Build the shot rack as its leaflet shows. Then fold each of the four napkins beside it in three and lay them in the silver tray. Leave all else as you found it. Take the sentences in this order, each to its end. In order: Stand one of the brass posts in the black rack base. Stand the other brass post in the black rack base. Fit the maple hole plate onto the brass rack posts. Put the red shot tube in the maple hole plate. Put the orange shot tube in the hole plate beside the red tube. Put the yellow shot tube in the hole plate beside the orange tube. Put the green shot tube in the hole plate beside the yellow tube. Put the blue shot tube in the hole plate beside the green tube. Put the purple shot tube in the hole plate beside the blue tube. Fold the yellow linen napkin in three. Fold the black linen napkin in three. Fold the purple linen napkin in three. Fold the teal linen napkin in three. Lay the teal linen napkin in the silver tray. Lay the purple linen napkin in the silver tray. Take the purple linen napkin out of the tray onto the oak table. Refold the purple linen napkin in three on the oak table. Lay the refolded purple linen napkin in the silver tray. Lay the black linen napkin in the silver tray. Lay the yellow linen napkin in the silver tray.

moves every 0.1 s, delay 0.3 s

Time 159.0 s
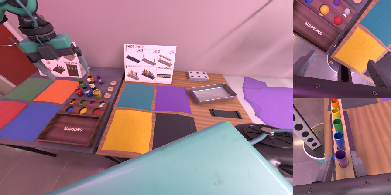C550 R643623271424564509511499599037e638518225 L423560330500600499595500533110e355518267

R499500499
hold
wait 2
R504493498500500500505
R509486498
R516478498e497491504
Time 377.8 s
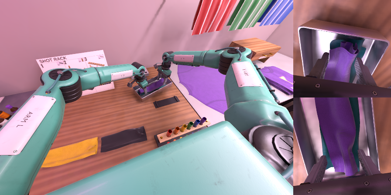C550 R529642412485598490445500583076e591557347 L491643385514598510445500583066e422560314

R499499498
hold
hold
hold
R500498498 L500498498
hold
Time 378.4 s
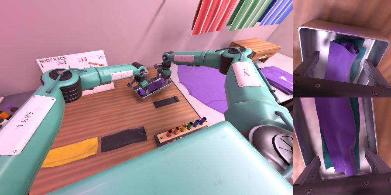C550 R529642411485598491444500583094e592557347 L491643385514598510445500583093e422560314

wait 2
R500496499 L499496499
R500492499 L499492498
R501487500 L499487498
R502485501 L499484498
R501487500 L498486498500499500500
R500491500 L498490498
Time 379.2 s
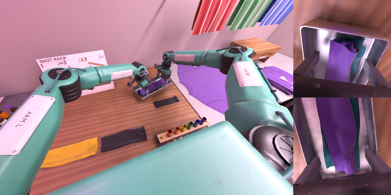C550 R529640411485598491444500583094e592557346 L492641385514598509445500583093e422559314

R500495499
R500497499
L500499499
R499498499500499500500
hold
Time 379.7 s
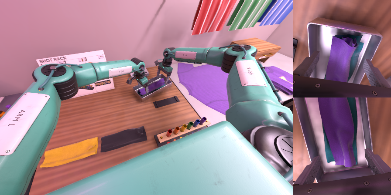C550 R530635412485598491444500583094e593555346 L491636385514599510444500583093e421555314

R500499498
R500499498500500500460 L499499499500500500460
R499499499500500500460 L498499500500500500460
R498499501500500500460 L497499501501500500460
R497499502500500500460 L496499503501500500460
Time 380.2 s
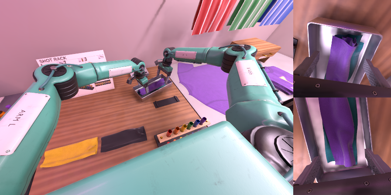C550 R530635412485598490444500583094e593555346 L491636385514599510444500583093e421555314

R496498503500500500460 L495498505500500500465
R496498503500500499464 L495498506
R497499503 L494499506
R497499502 L495499504
R497499501 L497499502
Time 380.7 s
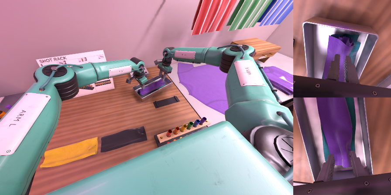C550 R529635413485598490444500583022e591555347 L490636387514598510444500583006e421556314

hold
hold
R500498499
hold
hold
